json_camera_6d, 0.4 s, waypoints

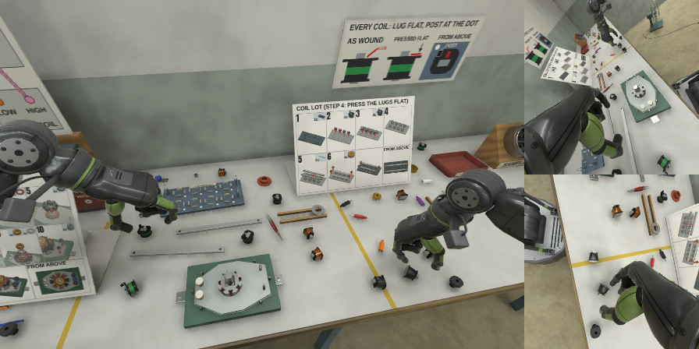R 367 203 545, 39 85 36, -69 2 72, 27, tips 15 18 124, 15 77 125, 6 43 74, -10 41 66, -21 39 60. L -220 100 457, 0 76 65, -96 17 -20, 37, tips 15 -11 114, 15 -83 115, 6 -43 74, -10 -40 66, -21 -39 60. Base. Head 6 41. Camera 1382, 0 -75 -66
{"right": {"position": [0.367, 0.203, 0.545], "rotation": [-0.604, 0.531, -0.595, -0.694, 0.017, 0.720], "gripper": 0.027, "thumb": [0.015, 0.018, 0.124], "index": [0.015, 0.077, 0.125], "middle": [0.006, 0.043, 0.074], "ring": [-0.010, 0.041, 0.066], "little": [-0.021, 0.039, 0.060]}, "left": {"position": [-0.220, 0.100, 0.457], "rotation": [0.265, 0.631, -0.729, -0.964, 0.172, -0.202], "gripper": 0.037, "thumb": [0.015, -0.011, 0.114], "index": [0.015, -0.083, 0.115], "middle": [0.006, -0.043, 0.074], "ring": [-0.010, -0.040, 0.066], "little": [-0.021, -0.039, 0.060]}, "base": [0.000, 0.000, 0.000], "head": [0.099, 0.719]}

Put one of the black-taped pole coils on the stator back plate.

{"right": {"position": [0.364, 0.236, 0.575], "rotation": [-0.604, 0.531, -0.595, -0.694, 0.017, 0.720], "gripper": 0.027, "thumb": [0.015, 0.018, 0.124], "index": [0.015, 0.077, 0.125], "middle": [0.006, 0.043, 0.074], "ring": [-0.010, 0.041, 0.066], "little": [-0.020, 0.039, 0.059]}, "left": {"position": [-0.220, 0.100, 0.457], "rotation": [0.265, 0.631, -0.729, -0.964, 0.172, -0.202], "gripper": 0.038, "thumb": [0.015, -0.011, 0.114], "index": [0.015, -0.083, 0.115], "middle": [0.006, -0.044, 0.074], "ring": [-0.010, -0.040, 0.066], "little": [-0.021, -0.039, 0.060]}, "base": [0.000, 0.000, 0.000], "head": [0.101, 0.718]}
